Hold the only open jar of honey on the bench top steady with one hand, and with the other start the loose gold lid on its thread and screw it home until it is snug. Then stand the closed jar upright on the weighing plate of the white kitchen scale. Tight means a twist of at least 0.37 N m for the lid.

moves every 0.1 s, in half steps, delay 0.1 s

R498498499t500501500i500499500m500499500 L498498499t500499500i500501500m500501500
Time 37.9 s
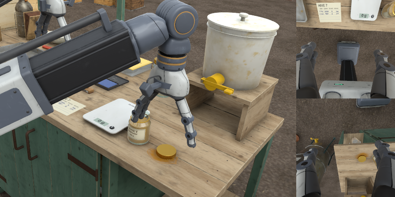C527 R515595403500600500422500562126t500425646i512574647m488574647e494544394 L430584500500600499579500438126t500575645i512426647m488426647e414532484

R499502506t500509500i500491500m500491500 L504504497502502496500t500491500i500509500m500509500
R499508515t500512500i500488500m500488500 L512514495504506491500t500488500i500512500m500512500
R501514525501498498500t500511500i500489500m500489500 L523528493506512483500t500489500i500511500m500511500
R504518533t500508499i500490499m500490499 L533538492510518476500t500496500i500499500m500499500
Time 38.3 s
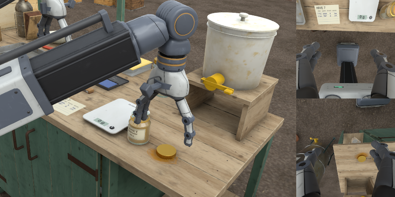C527 R515597405500600500422500562112t500435646i512564647m488564647e494545395 L432586499504600501577498436113t500565646i512436647m488436647e413534483

R505524540t500507500i500496500m500496500 L538546490512522470500t500491502i500507502m500507502
R506528547503498499500t500506500i500496500m500496500 L541548489513522469500t500502500i500503500m500503500
R507534554t500501501i500497500m500497500 L541548489513522469500t500500499i500503499m500503499
R507538559503498499500t500511502i500485501m500485501 L541548489512522470500t500500499i500501499m500501499
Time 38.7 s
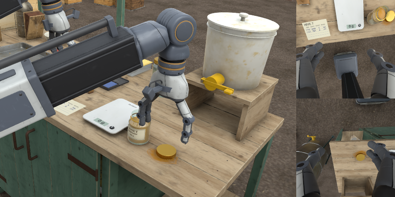C527 R516603414500600501421500561097t500443646i512557647m488557647e495549402 L441596497525597507565489425103t500561647i512441648m488441648e409544478

R508540562501496498500t500501500i500498500m500498500 L540548491512520470500t500485501i500509501m500509501
R509540564t500502499i500498500m500498500 L540548491512520470500t500499500i500501500m500501500
R509538564503498499500t500497498i500505499m500505499 L540548491513522469500t500489501i500509501m500509501
R509538564503498499500 L540550491511522468500t500506499i500496499m500496499
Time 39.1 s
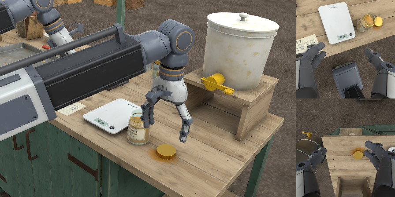C527 R519612428501600501420500559088t500446646i512551647m488551647e497556413 L451607496546588510550484415093t500555647i512445648m488445648e406557474

R507540563503496499500 L540550491510520469500t500505499
R507540563 L540550491512520470500
R508540562504496497500 L541548489512522470500
R510538563 L540548491512522470500
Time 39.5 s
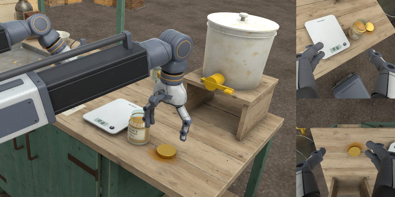C527 R521620441501600502418500558092t500445645i512554647m488554647e500563424 L460617494565576508532482407100t500560646i512442647m488442647e403572472

R508540562 L542550491512522470500
R508542562501498498500 L542552491512522470500
R507546559503496499500 L543550490510522469500
R507550554504496497500 L542548491511520468500
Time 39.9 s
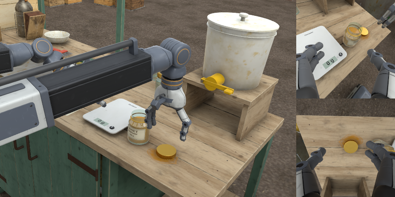C527 R523630454502600503417500556092t500445645i512554647m488554647e502571435 L470628492580560502513485402101t500560646i512442647m488442647e403588473

R507550546 L542550491513520469500
R505546536501498498500 L542550491512522470500
R504540524 L540548491511522472500
R502536514503498499500 L537544492511520472500
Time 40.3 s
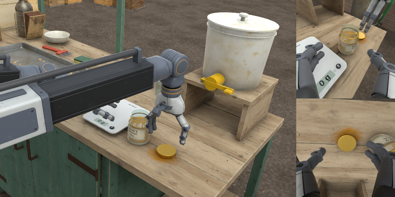C527 R525640464503600504416500554092t500445645i512554647m488554647e504580444 L479638490591541493496492400101t500560646i512441647m488441647e406606477

R499528506 L530534493509516478500
R499520502 L521522494508510484500
R497512501 L511512496504506491500
R498504499
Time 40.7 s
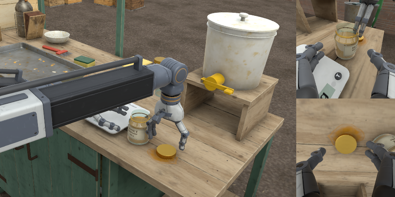C527 R525647465503600505416500554092t500445645i512554647m488554647e504586445 L485645489595528487486500401101t500560646i512441647m488441647e410620481

R498498499
hold
hold
hold
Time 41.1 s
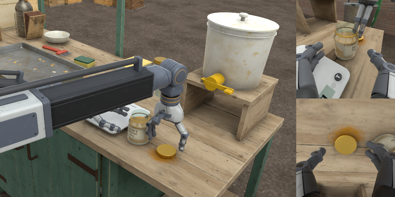C527 R525647465503600506416500554092t500445645i512554647m488554647e504587445 L485645489595528486485500401101t500560646i512441647m488441647e410621481

hold
R498494499 L499494497
hold
R496494498
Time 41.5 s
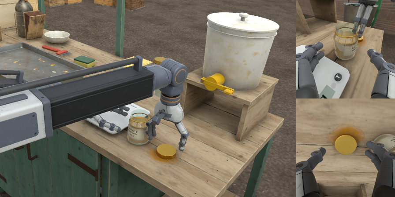C527 R525647465503600506416500554092t500445645i512554647m488554647e504586445 L486645489595528486485500401101t500560646i512441647m488441647e410621481

hold
hold
R500504500 L511502496
R501512503 L528506493
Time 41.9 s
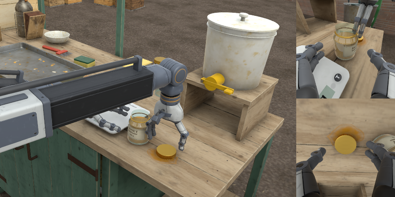C527 R525647465503600506416500554092t500445645i512554647m488554647e504586445 L486645489595528486485500401101t500560646i512441647m488441647e411621481

R502522505501498498500 L544512492
R502526505 L553514492
R501524503 L551514491
R499520502503500499500 L543510494
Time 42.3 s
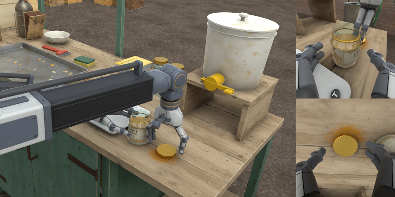C527 R525652466504600506415500553092t500445645i512554647m488554647e504590446 L495648488595528486485500401101t500560646i512441647m488441647e418623481

R500514500 L529506494
R498508499 L520502496
R498502499 L508500497
hold
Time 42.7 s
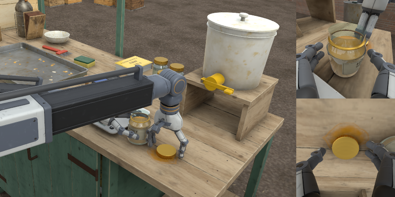C527 R526655467504600507415500553092t500445645i512554647m488554647e504593446 L502650487595528486485500401101t500560646i512441647m488441647e425625480

hold
hold
R498500499t500508500i500495500m500495500 Lt500493500i500505500m500505500
R498504499
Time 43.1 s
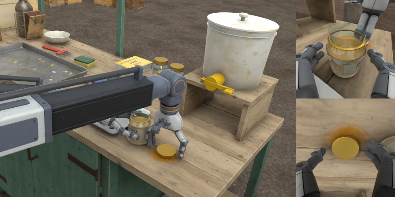C527 R526655467504600507415500553092t500445645i512554647m488554647e504593446 L501650487595528486485500401101t500560646i512442647m488442647e425625480

R498508499i500495500m500495500
R498510499t500502500i500495500m500495500 Lt500498500i500505500m500505500
R498508499i500495500m500495500 Li500505500m500505500
R500508500i500495500m500495500 Lt500499500i500505500m500505500
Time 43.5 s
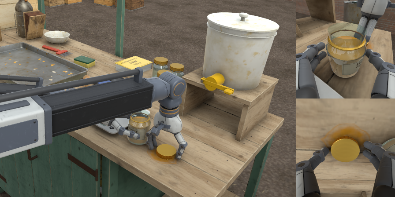C527 R525657467504600507415500553079t500452645i512548646m488548646e504595446 L501650487595528486485500401089t500554646i512447647m488447647e425625480

R498496499t500502500i500494500m500495500 Lt500498500i500505500m500505500
Rt500503500i500494501m500495500 Lt500497500i500505500m500505500
Rt500503500i500494500m500495500 Lt500496500i500505500m500505500
Rt500503500i500495500m500495500 Lt500496500i500505500m500505500
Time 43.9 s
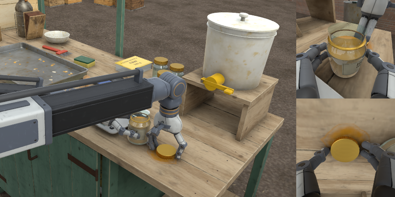C527 R525657467504600507415499553072t500454645i512544646m488542646e504595446 L502650487595528486485500401081t500551646i512453647m488453647e425625480

Rt500504500i500495500m500495500 Lt500496500i500505500m500505500
Rt500505500i500495500m500495500 Lt500497500i500505500m500505500
Rt500505500i500495500m500495500 Lt500497500i500505500m500499500
Rt500500501i500495500m500499500 Lt500499500i500501500m500501500
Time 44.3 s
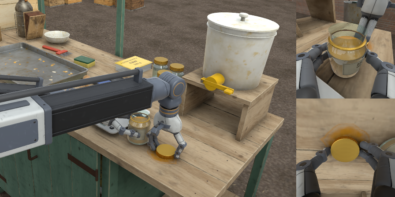C527 R525657467504600507415500553063t500458645i512539646m488537647e504595446 L501650487595528486485500401074t500548646i512458647m488456647e425625480

Rt500499500i500495500 Lt500496500i500503500m500504500
Ri500495500 Lt500492500i500506500m500508500
Ri500499500 Lt500491500
Rt500504500i500499500m500497500 Lt500491499i500508499m500509499
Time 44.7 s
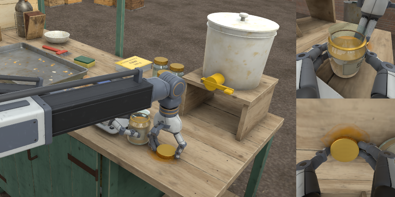C527 R525657467504600507415500553063t500456646i512535646m488537647e504595446 L501650487595528486485500401072t500547646i512458647m488457647e425625480

Rt500508500i500497500m500495500 Lt500491499
Rt500511499i500494499m500493499
Rt500509499
R496498494497500501500i500493499m500493499
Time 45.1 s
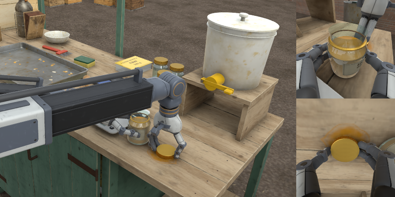C527 R525657467504600507415500553060t500459646i512535646m488536647e504595446 L502650487595528486485500401072t500547645i512459646m488458647e425625480

R491498487494500504500t500507499i500494499
R489498481491500505500t500506499m500494499
R487498480491500505500i500495500
R490498484493500505500t500506500m500495500
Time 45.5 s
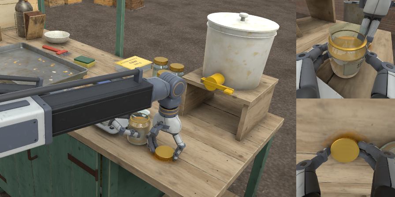C527 R524657464502600503415500553060t500458645i512535646m488536646e504595446 L502650487595528486485500401072t500547645i512459646m488458646e425625480

Rt500506500i500496500m500496500
hold
Rt500505500
hold
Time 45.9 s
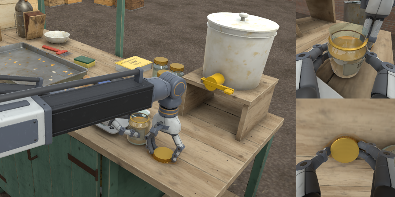C527 R523657463500600500415500553060t500458646i512535647m488536646e504595446 L501650487595528486485500401072t500547645i512459646m488458646e425625480

R498492499500498500500t500513498i500490498m500490498 Lt500481499i500513499m500514499
R498480499500492500500t500527494i500481496m500480496 Lt500468494i500523496m500524496
R498462499500486500500t500539488i500471492m500470492 Lt500459489i500530493m500531493
R498440499500478500500t500539487i500471491 Li500530493
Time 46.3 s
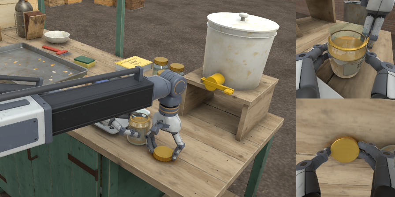C527 R523655463499600500413499550058t500460645i512534646m488535646e504594446 L502650487595528486485500401070t500546645i512460646m488458646e425625480

R496424500501472498500t500539487i500469491m500469491 L496494498t500460489i500532492m500533492
R495414502500468500500 L495490497
R488412507498466499500 L491490491
R478416518500464500500 L486490484
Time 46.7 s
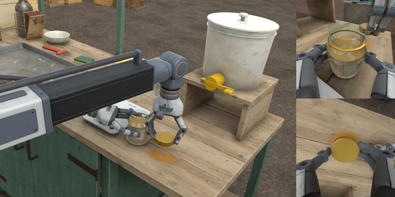C527 R523640463500600500405500531057t500461645i512534646m488535646e504582446 L501650486595528486485500401069t500544645i512459646m488458646e425625480

R461432530500464500500 L485496481
R447454541500466500500 L490500488
R435476551500466500500 L495500496
R433494556500466500500
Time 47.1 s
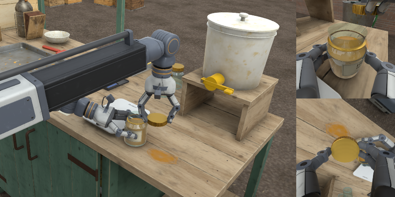C527 R514628470500600500400500506057t500461645i512534646m488535646e498570451 L499650484595528486485500401069t500545645i512460646m488458646e423625477

R436502553500468500500
R444506546500472500500
R457508534500478500500
R472506522502486501500 L498496499
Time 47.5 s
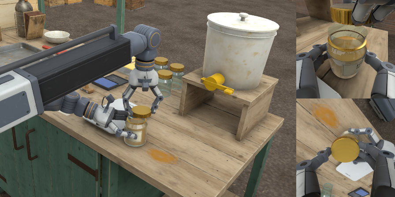C527 R502629481500600500401500484057t500461645i512534646m488535646e487570461 L499650484595528486485500401069t500545645i512460646m488458646e423625477

R484504510502492501500
hold
hold
hold
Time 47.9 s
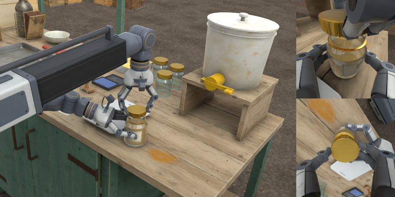C527 R499630483500600500402500479057t500461645i512534646m488535646e484572463 L499650484595528486485500401069t500545645i512460646m488458646e423625477

R499498497
R501500494504500500500
R502502492506500501500
R502504492
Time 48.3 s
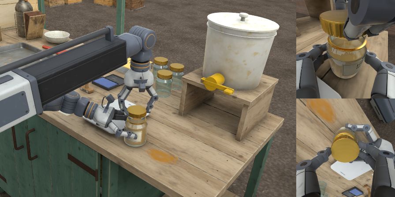C527 R499630482500600502402500479057t500461645i512534646m488535646e484572462 L499650484595528486485500401069t500545645i512460646m488458646e423625477

R500504496
R498504499
R498504499
R498506499
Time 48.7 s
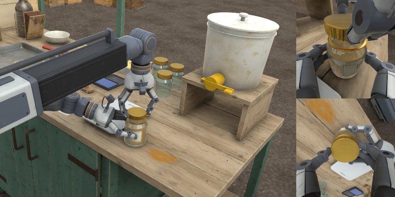C527 R500632482499600503402500479057t500461645i512534646m488535646e484573461 L499650484595528486485500401069t500545645i512460646m488458646e423625477

R498506499
R498506499
R498504499
R498504499
